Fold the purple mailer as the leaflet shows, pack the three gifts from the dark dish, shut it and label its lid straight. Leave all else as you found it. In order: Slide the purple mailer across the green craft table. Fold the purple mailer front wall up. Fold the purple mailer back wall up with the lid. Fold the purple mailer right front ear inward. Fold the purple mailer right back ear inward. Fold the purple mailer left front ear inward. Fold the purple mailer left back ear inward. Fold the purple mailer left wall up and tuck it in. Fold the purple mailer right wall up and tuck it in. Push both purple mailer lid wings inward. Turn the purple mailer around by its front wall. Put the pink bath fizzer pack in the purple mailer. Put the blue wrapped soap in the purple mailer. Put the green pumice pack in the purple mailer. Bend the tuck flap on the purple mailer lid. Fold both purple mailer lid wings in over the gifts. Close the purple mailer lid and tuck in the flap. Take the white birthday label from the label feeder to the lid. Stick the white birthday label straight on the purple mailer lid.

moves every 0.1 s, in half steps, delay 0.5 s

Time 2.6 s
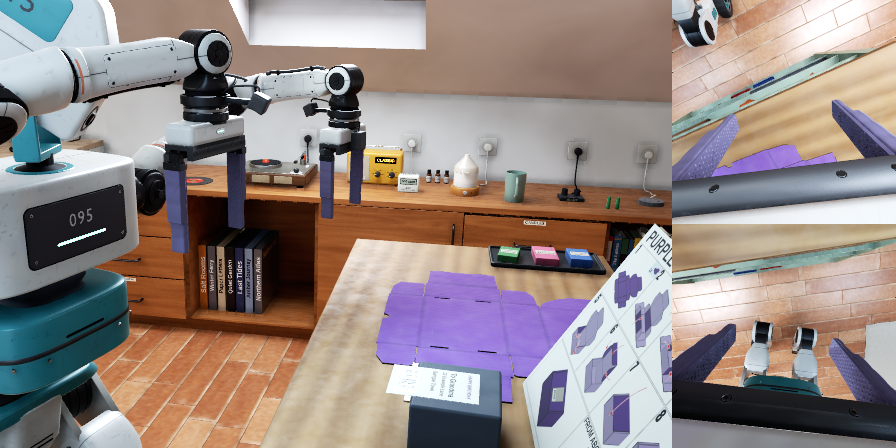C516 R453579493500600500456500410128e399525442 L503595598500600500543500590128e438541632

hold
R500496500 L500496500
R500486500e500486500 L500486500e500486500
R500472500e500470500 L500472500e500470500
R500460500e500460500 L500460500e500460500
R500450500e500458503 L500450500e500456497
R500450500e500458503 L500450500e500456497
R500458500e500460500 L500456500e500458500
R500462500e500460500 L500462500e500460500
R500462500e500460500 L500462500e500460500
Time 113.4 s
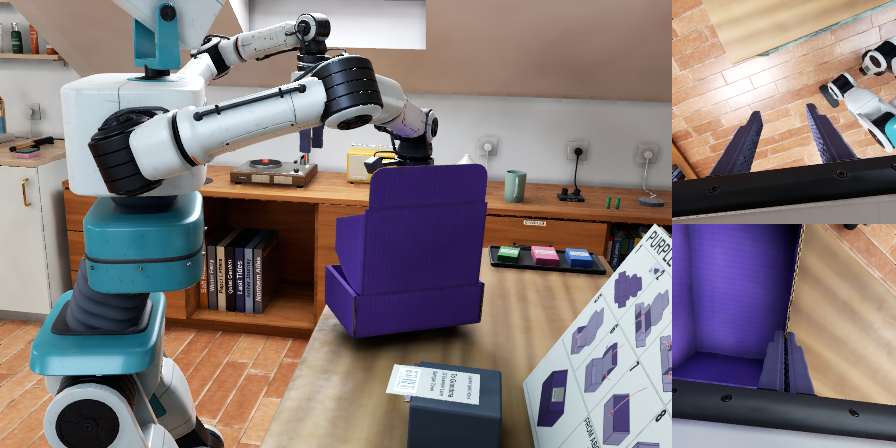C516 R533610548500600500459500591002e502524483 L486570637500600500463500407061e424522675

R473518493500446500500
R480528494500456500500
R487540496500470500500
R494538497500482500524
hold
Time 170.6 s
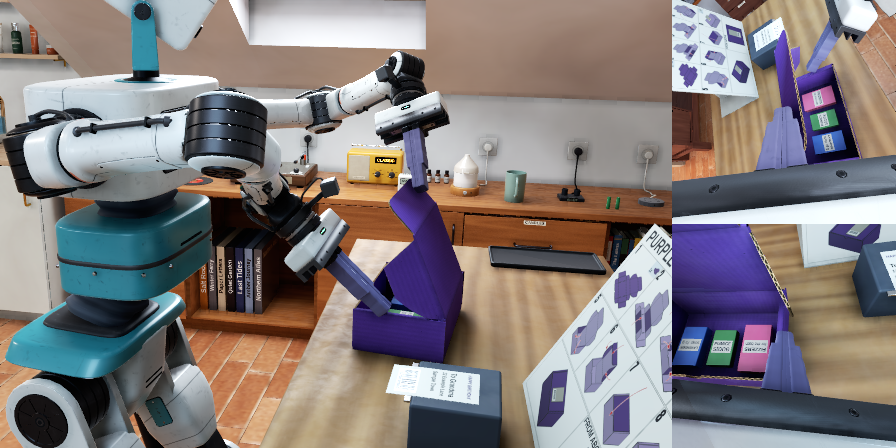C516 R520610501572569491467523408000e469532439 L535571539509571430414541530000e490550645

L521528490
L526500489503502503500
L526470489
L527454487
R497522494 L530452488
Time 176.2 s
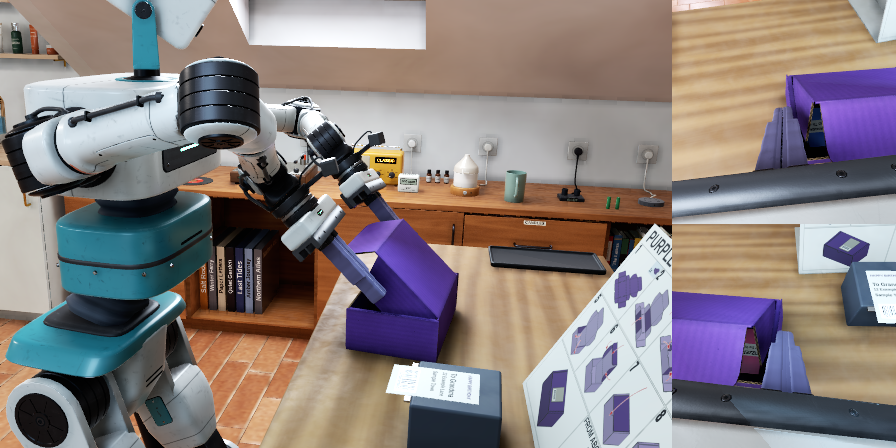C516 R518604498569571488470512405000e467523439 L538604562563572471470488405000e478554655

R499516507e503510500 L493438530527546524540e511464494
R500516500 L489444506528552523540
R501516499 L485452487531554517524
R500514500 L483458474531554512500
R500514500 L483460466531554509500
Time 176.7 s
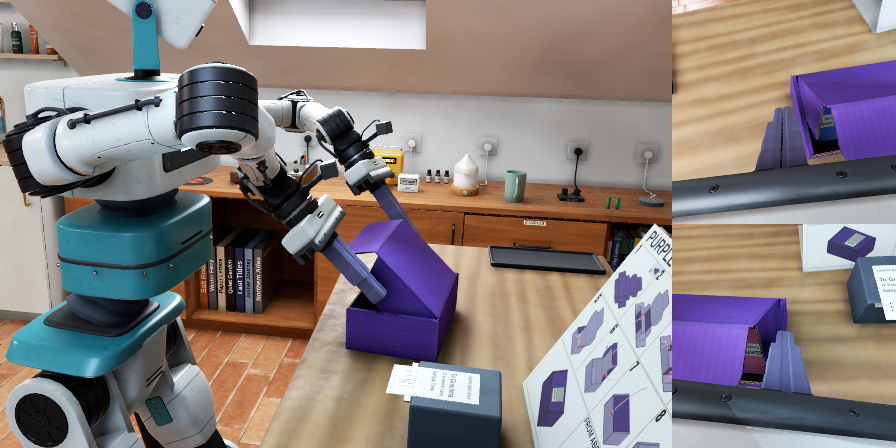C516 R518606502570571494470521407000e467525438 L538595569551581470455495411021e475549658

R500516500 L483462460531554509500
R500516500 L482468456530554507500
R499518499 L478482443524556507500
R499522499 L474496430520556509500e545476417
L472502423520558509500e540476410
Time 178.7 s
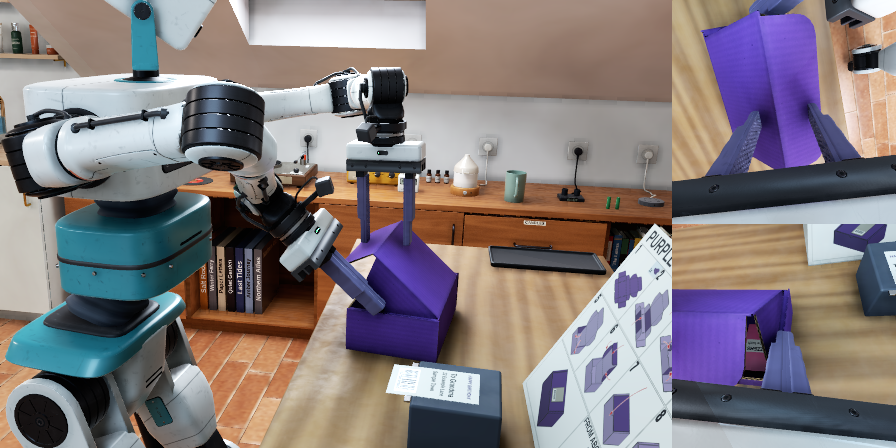C516 R518610502572569494471522407000e468530439 L523595536510599497405510530065e506537612

L510524499497500489500
L503524500493500482500
L494524503497500494500
L489520506503500511500
L487520504507500518500
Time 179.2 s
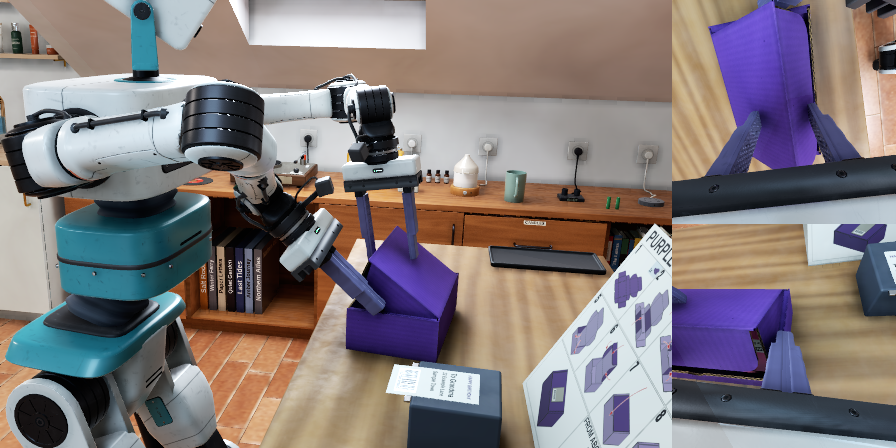C516 R518610502572569494471522407000e468530439 L526602535517598495406518530065e507540612

L486522506508500520500
L483520506508500523500
L483518506507500524500
L484518504507500524500
L487518504507500521500
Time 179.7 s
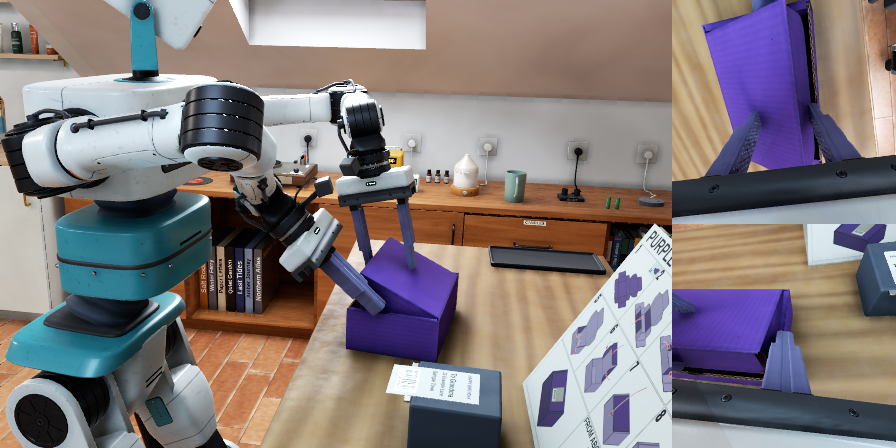C516 R518610502572569494471523407000e468530439 L524606535518598494406519530066e506543614

L491516503
L499516501
hold
hold
hold
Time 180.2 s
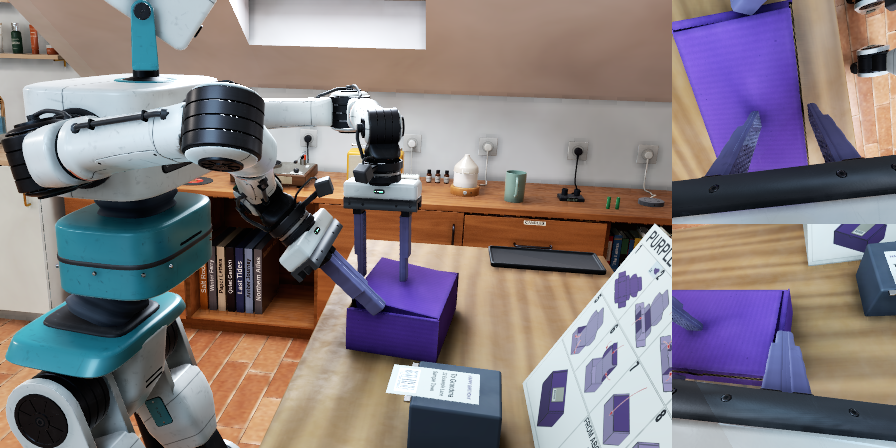C516 R518610502572569494471523407000e468530439 L521610536500600500405500530065e507545610

R493486482 L510466510497494503460
R485450465503504506500 L521432516490488501460
R479432464523522506500 L535434507479476498460e487474544
R468446470542542512500 L542456498469464500500
R466460477554554512500e457498447 L552470493465458498460
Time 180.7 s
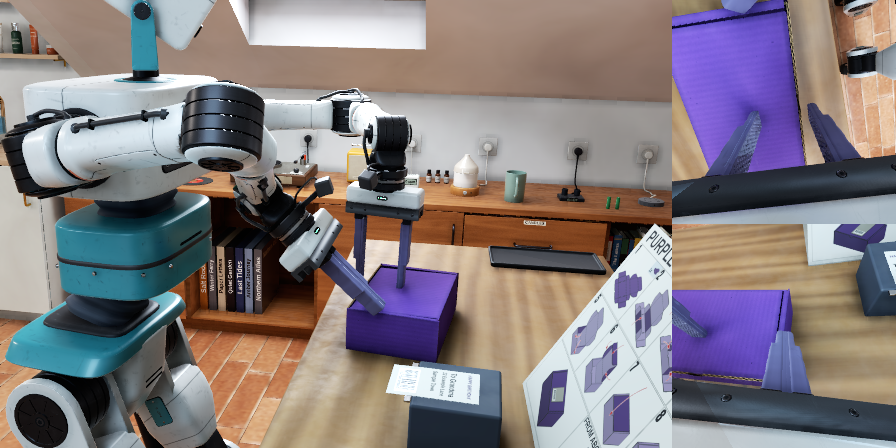C516 R518610502572569494471523407000e468530439 L520612536498600500405498530065e507546610

R466466483558558513500e458506452 L554472492463458497472
R465468487561560513500e457510456 L554470492463460497500
R465468487561560513526 L552472493465460498500
R472470483558560513500 L545476495470466498500
R480474474558560516500 L535480496477474497500
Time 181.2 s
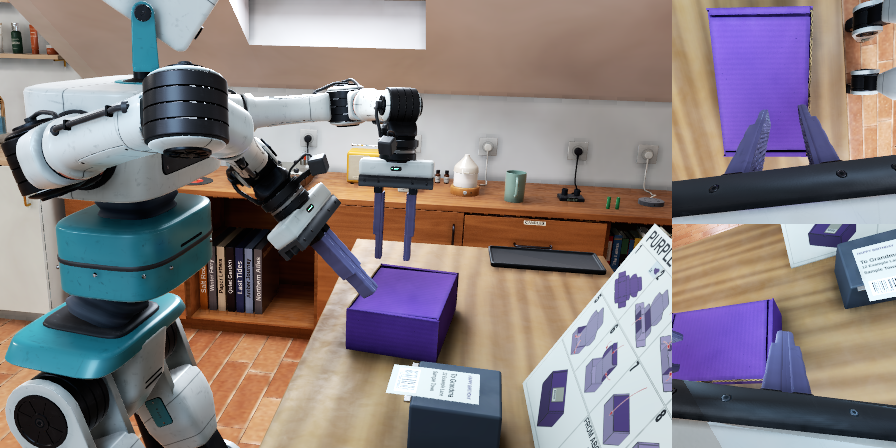C516 R511597494565576496446542427000e456524425 L530599538501598479400502505017e504543622

R502486456556562520500 L520488497486486497500
R522496439554562523500
R535502430552562524500
R537502427552562524500e446526471
R540502427554562523500e455522480 L500502500
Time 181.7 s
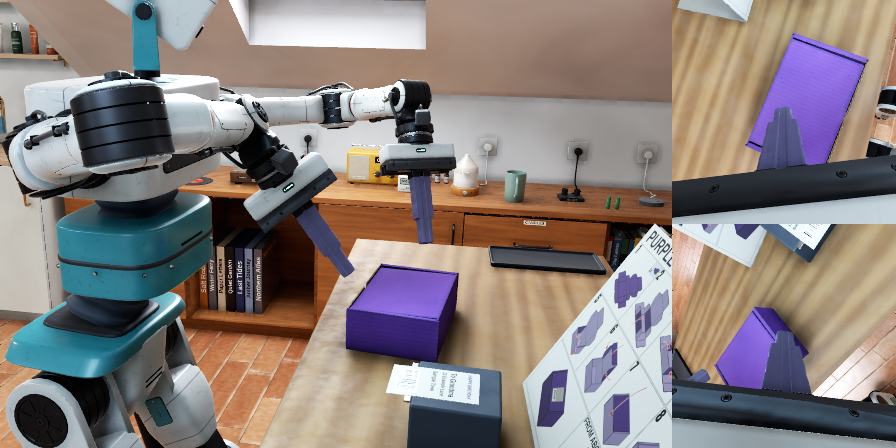C516 R503589490556583507418556490006e443529412 L542592536513588455404500473000e499546633

R540502427554562523500e463520486
R542502425552560524500
R543502427552560524500
R543500427552562524500
R542500428552562524500
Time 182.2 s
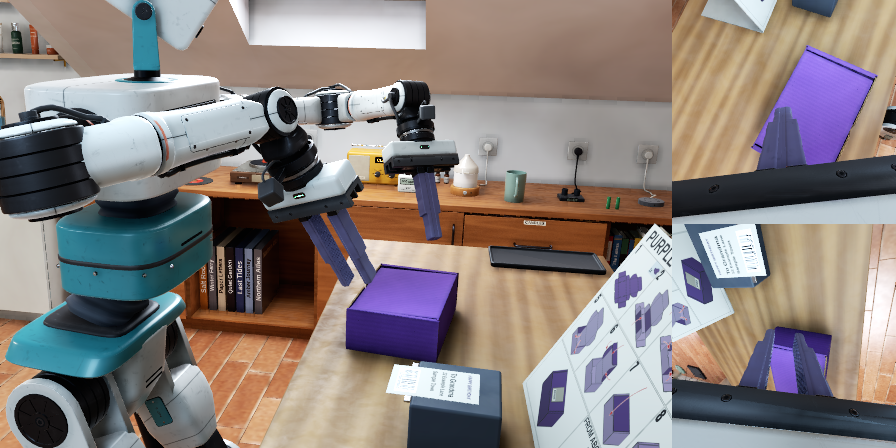C516 R512588471544587523428518567026e428537403 L544591536516586452405500470000e498546634

R536504428552562524500
R526510432554558523500
R493528445559538520500
R458544457565516512500
R440552461565506506500
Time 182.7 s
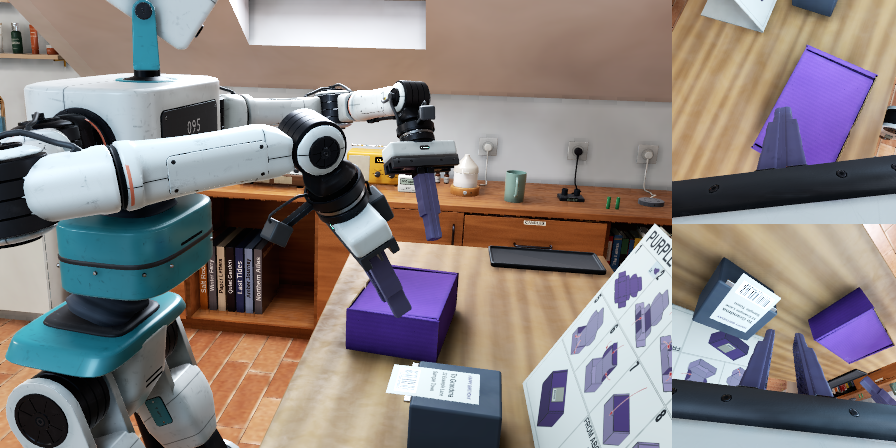C516 R522588453542581540473469591026e423542401 L544591536516586452405500470000e498546634

R439548467561504505500
R448538476551504503500
R459530478541504502500
R477516489523502500500
hold
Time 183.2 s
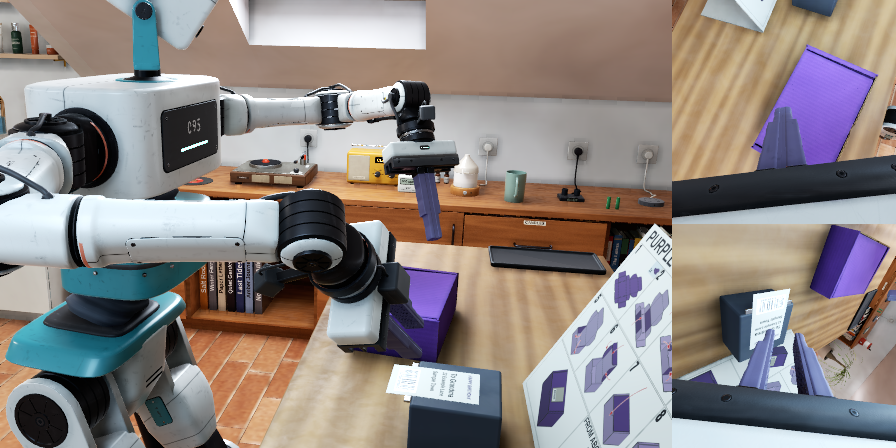C516 R518597436545556569514419557026e414551400 L544591536515586452405500470000e498546634

hold
hold
hold
hold
R510516516511502494500
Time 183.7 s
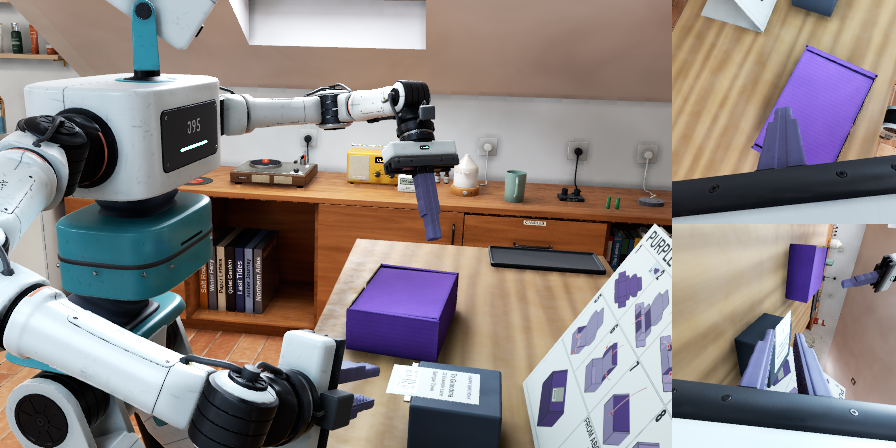C516 R510604431546534582516406530026e411558400 L544591536515586452405500470000e498546634

R522532531523506489500
R528538540526508486500e527538510
R528530543523506486500
R526518553514506492500
R524508558507504496500
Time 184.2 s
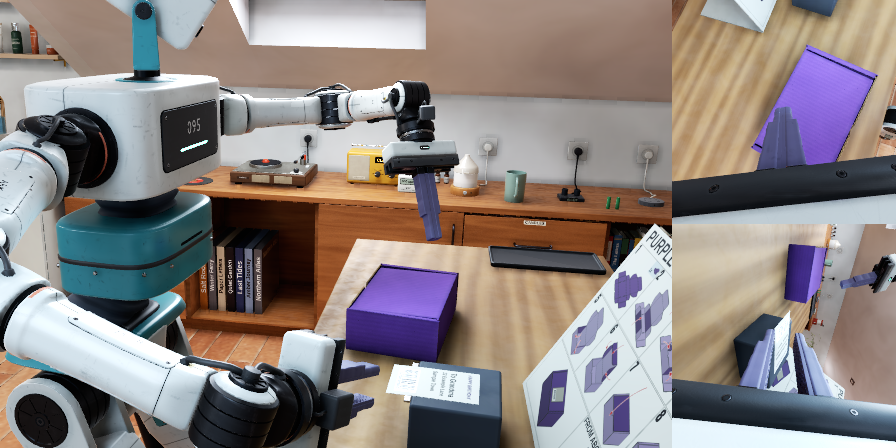C516 R510604433547531583515405527026e412559400 L544591536515586452405500470000e498546633

R521500552503502497500
R518500541501502499500
R508500523
R501500507
hold
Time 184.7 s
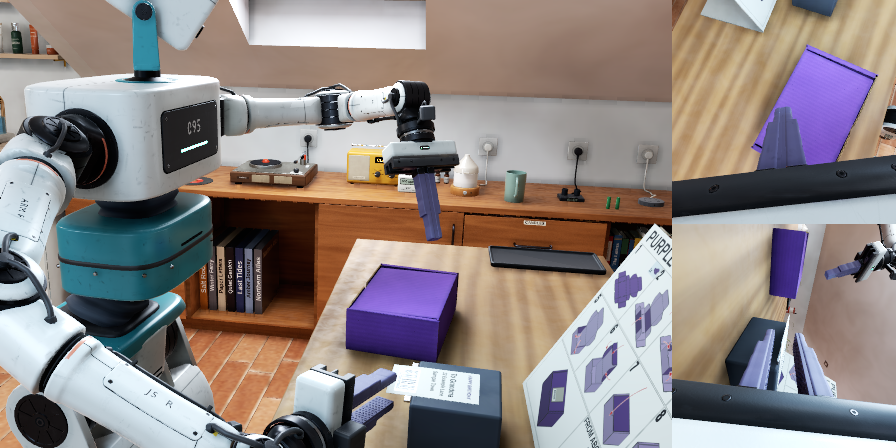C516 R518611447553511584506401509026e417567403 L544591536515586452405500470000e498546633

R500500500500500500474
R500500500
hold
hold
hold
hold
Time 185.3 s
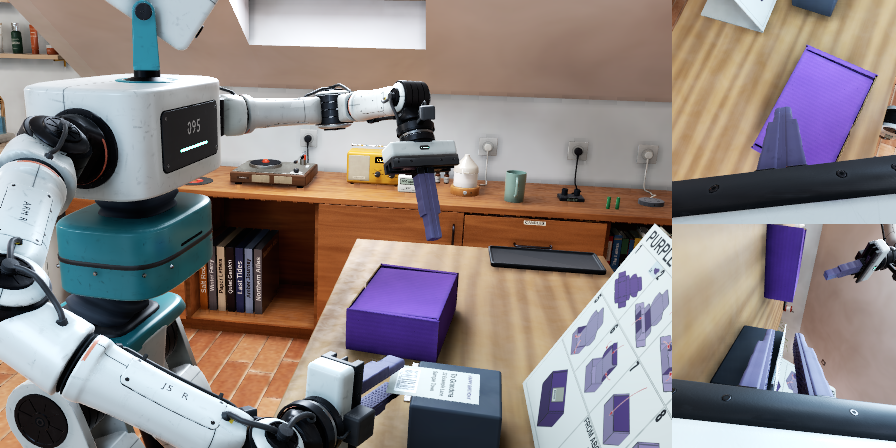C516 R520611451554511583506401509026e418568403 L544591536515586452405500470000e498547633

R500494500500500500500
R494458503507500504500
R490422507511500509500
R491410531511500509500
R497424557510500507500
R501440575506500506500
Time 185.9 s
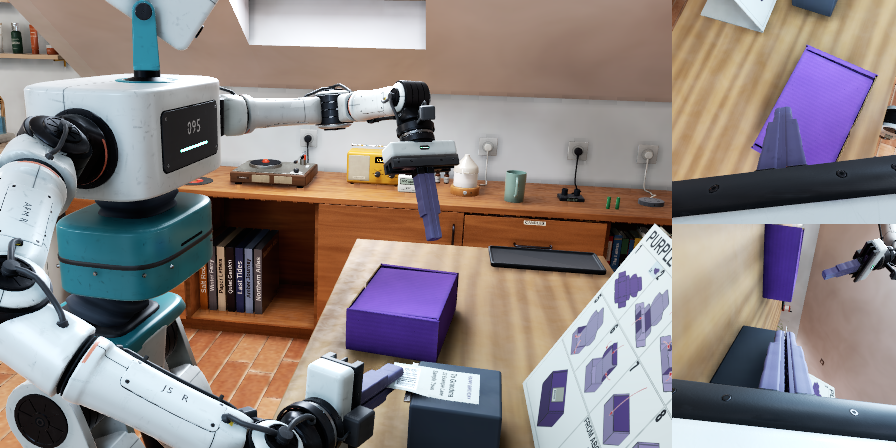C516 R520610451554508584505400506001e418569403 L544591536515586452405500470000e498547633

R502452585503500506500
R502468593501502507500
R503484598501502510500e516496502
R502494599503504511500e527500504
R502498599503504511500
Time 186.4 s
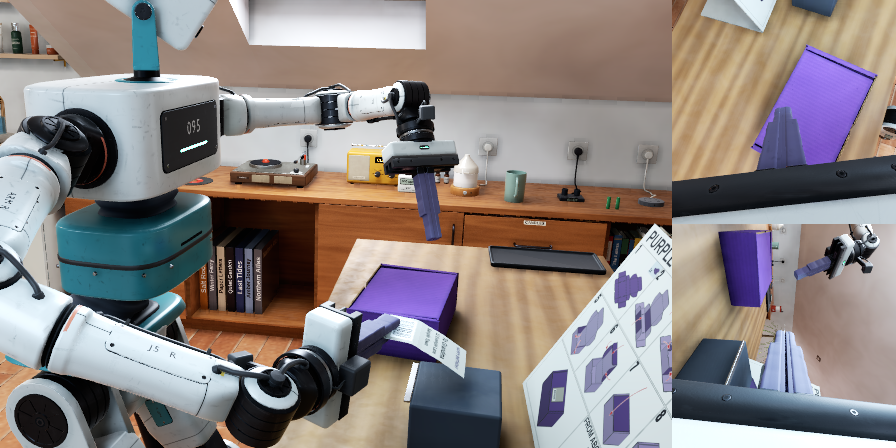C516 R519592460554504584512401497000e412562401 L544591536515586452405500470000e498547634

R502500599503504511500
R505504599503504511500
R505512599503504511500
R503518598504504510500
R503520595504504510500
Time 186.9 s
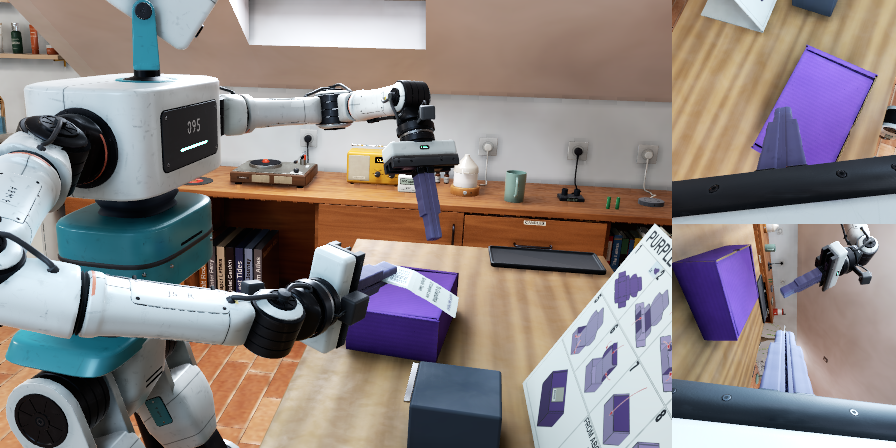C516 R519586486556507583520402495000e416561401 L544591536515586452405500470000e498547633

R504520589503504511500
R504516578501502510500
R501514561501502507500
R501508533
hold
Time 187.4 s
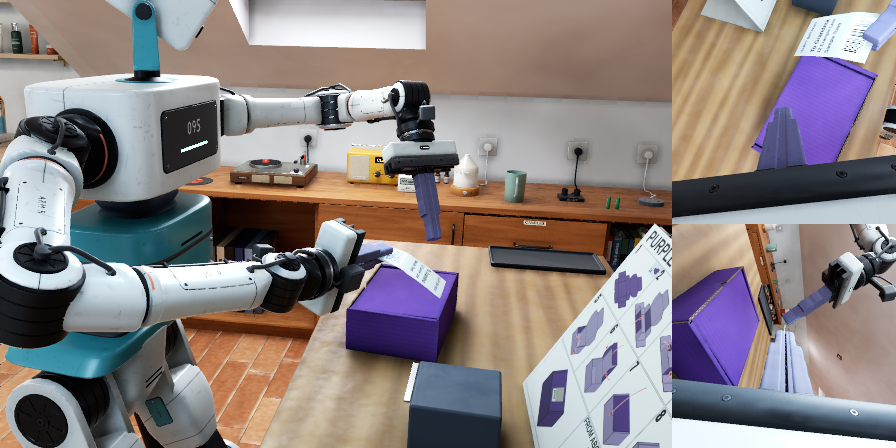C516 R520589514558510581530405491000e430570408 L544591536515586452405500470000e498547633

hold
hold
R500500500
R500512500503500506500 L497510480
R500534500506500514500 L491526445
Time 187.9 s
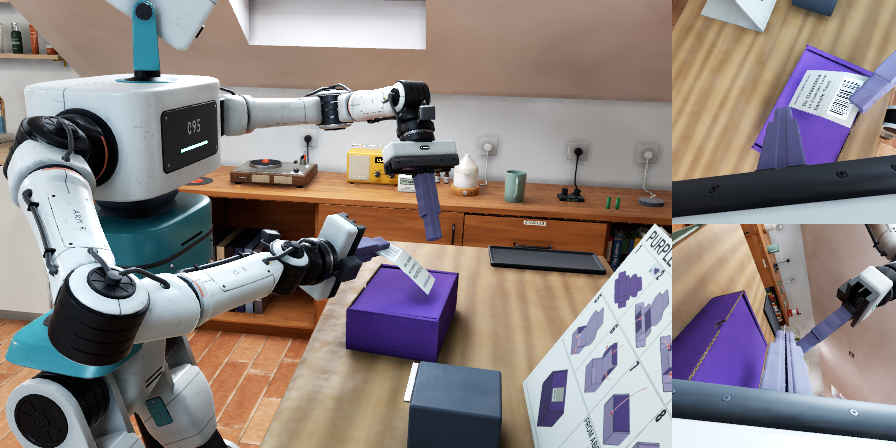C516 R521592529559513580535407489000e439575414 L544591536515586452405500470000e498546633

R501546499507500518500 L485540422
R500540500506500517500 L485546422
R499526501503500511500 L489548443
R499512501 L495554474
L500546494
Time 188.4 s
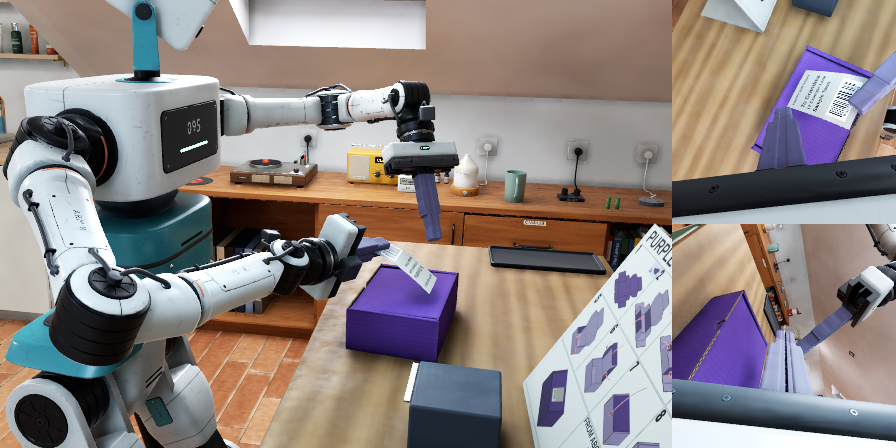C516 R521595529558514580540409487000e439576414 L543594531515586452405500470000e500547630

L501532501
L500520500
L499516501
L500512500
L501510501
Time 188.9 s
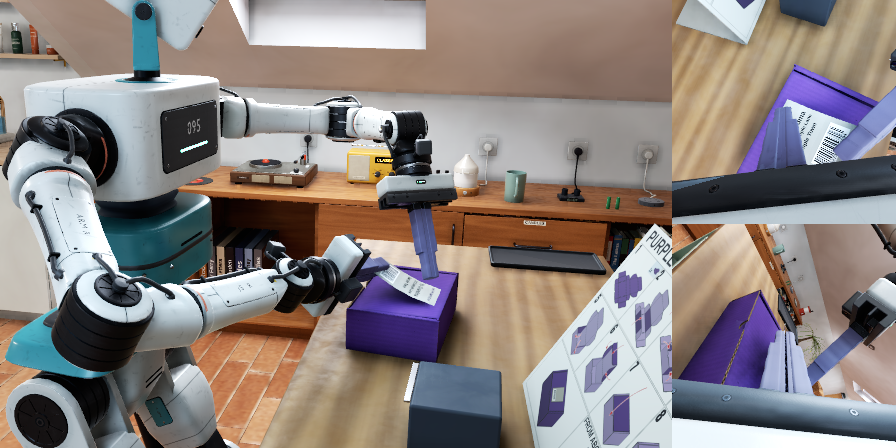C516 R521601529556517581548413485000e439577415 L540606519515587452405500470000e504553621

L501510501
hold
hold
R500500500
hold
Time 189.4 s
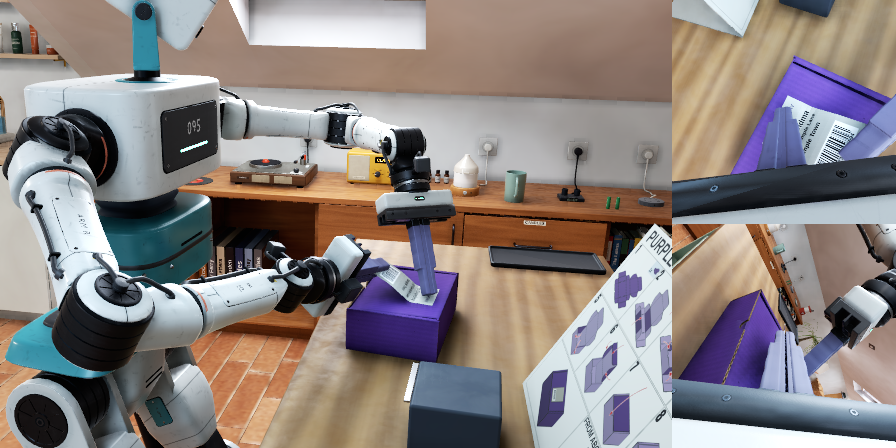C516 R521602529557517581548413485000e439577415 L540610519515586452405500470000e503555621

hold
hold
R500500500500500500514
hold
hold
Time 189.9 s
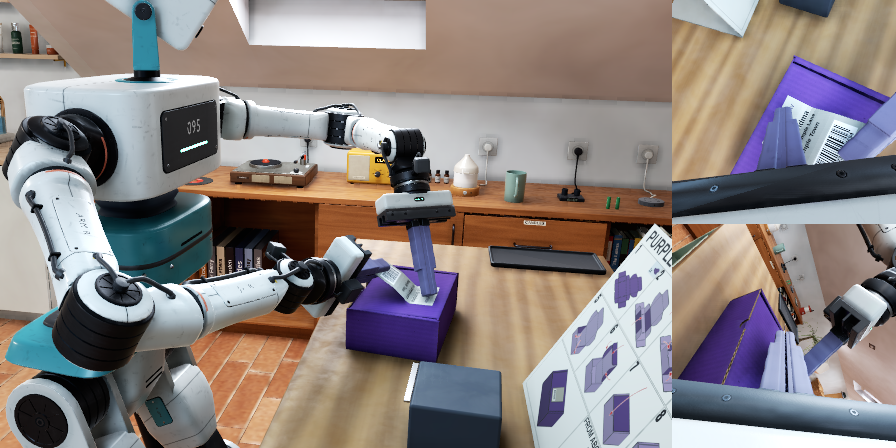C516 R521602529557517581548413485000e439577415 L540610519516586452405500470000e503555621

hold
hold
hold
R492494491
R469478469
R458470449497498500486
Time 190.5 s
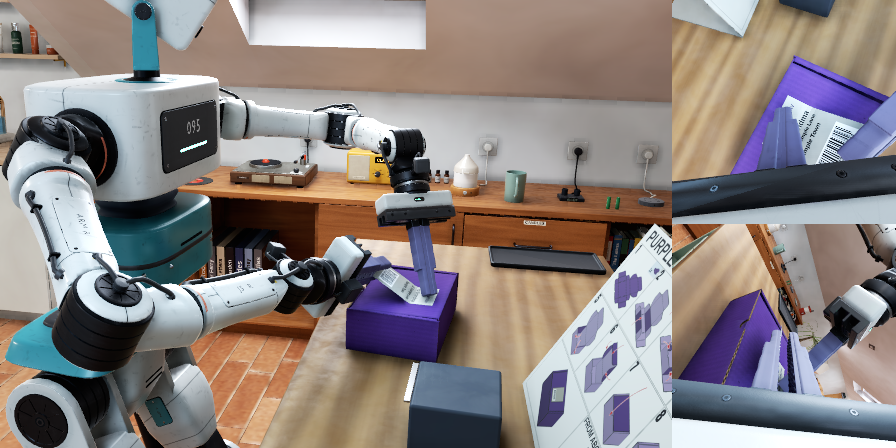C516 R521602529557517581548413485014e439577415 L540610519516586452405500470000e503555621

R474478442490492499500
R495490449482484496500
R513500465473478493500
R521508476466474491500e551390512
R526512480462472490500e556392526
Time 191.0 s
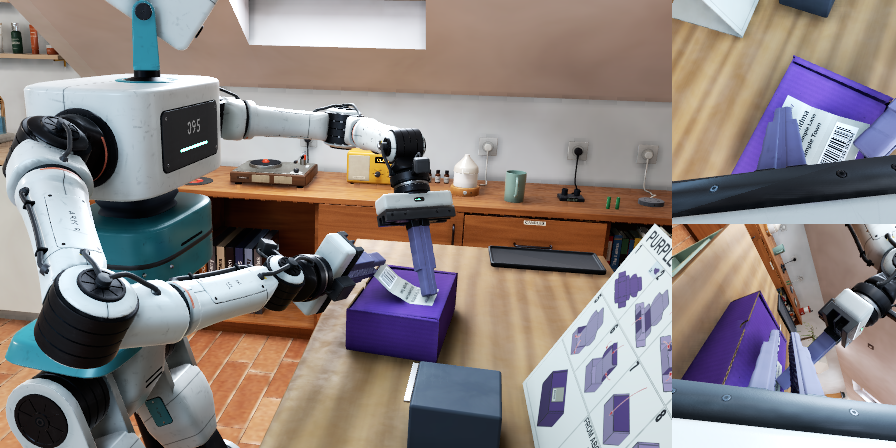C516 R515598523557518581547413486014e433572410 L540610518516586452405500470000e503555621

R527512479459470490500e552400536
R528510478458470488500
R527512476458472491500
R526510478459472490500
R523520480463474491500
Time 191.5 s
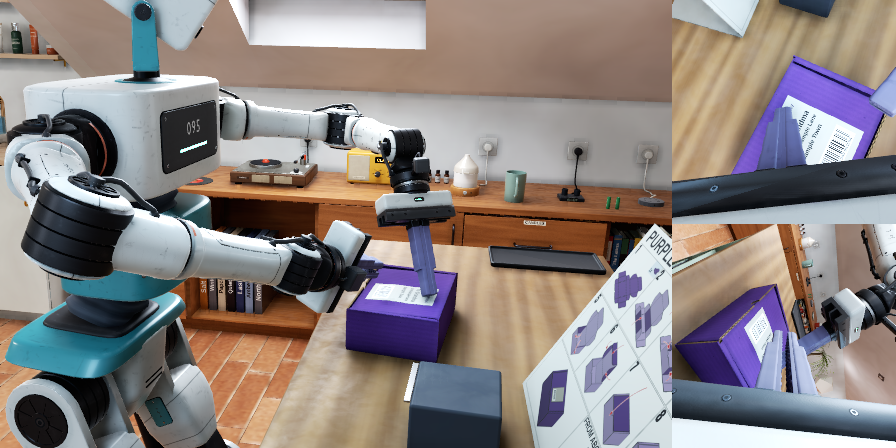C516 R518598514541535584540410518000e441544409 L540610518516586451405500470000e503554621

R516536487479484496500
R507546496
R501540499
R501522501
R501514501
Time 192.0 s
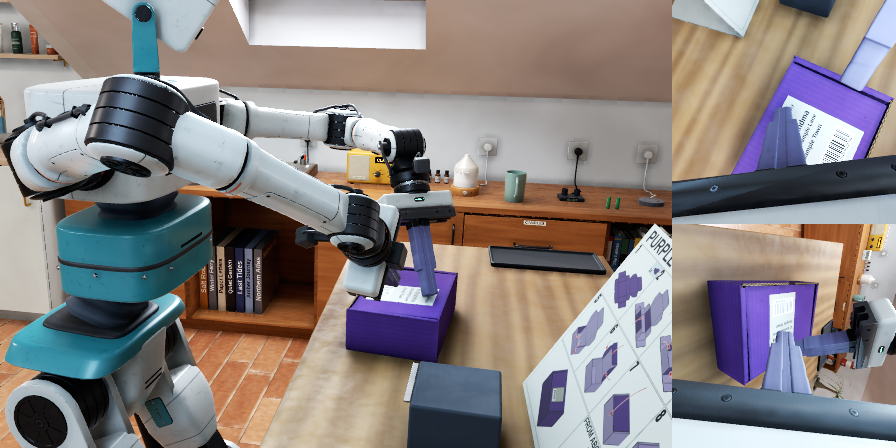C516 R524601508524562574521422558000e452525421 L540610518516586451405500470000e503555621

R500514500
R500514500
R500516500 L501508504
R501520499 L506508514
R501524499 L511508526
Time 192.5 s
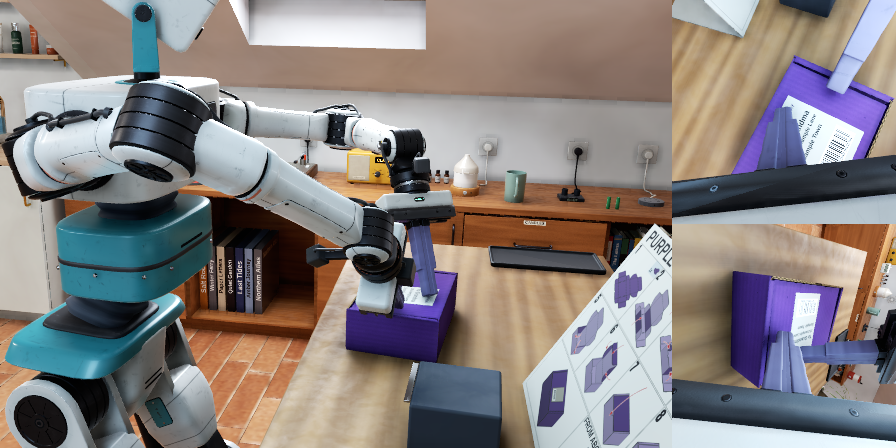C516 R525610507523564573520423561000e455529422 L540610518516586451405500470000e503555621

L517508534
L517508531
L508508506
L496508479
L490508459
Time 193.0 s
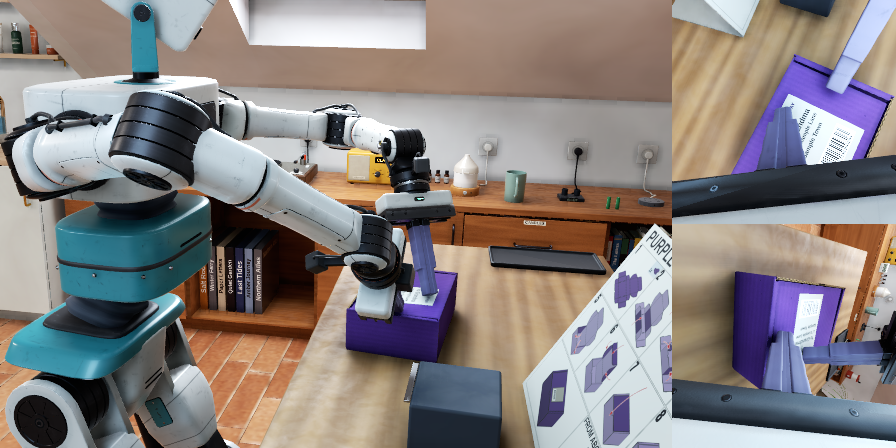C516 R525611507523563574519422560000e455531422 L541610521516586451405500470000e503555623

L488508453
L488508453
L485508456
L473508476
L462510498
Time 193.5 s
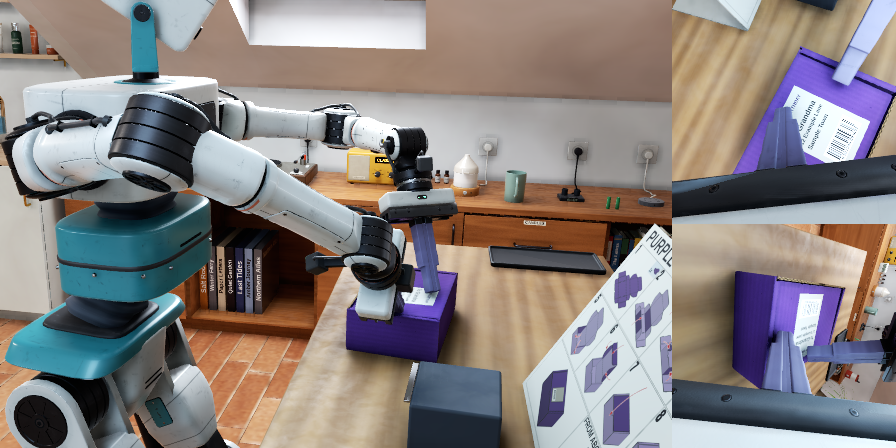C516 R525611507524563574519422560000e455532421 L541610519516586452405501469000e503555622

R499522501496500501500 L453510510e493494521
L455510517e491498523
L474510528e488502528
L497510540
L512510547
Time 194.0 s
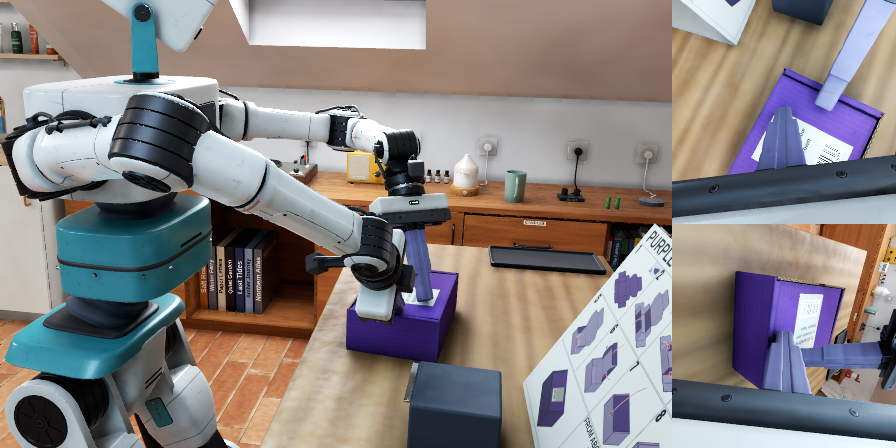C516 R525611507523563574519422560000e455531421 L535611513517586452405502469000e505556618

L518510550
L518510550
L515510550
L494510540
L471510528
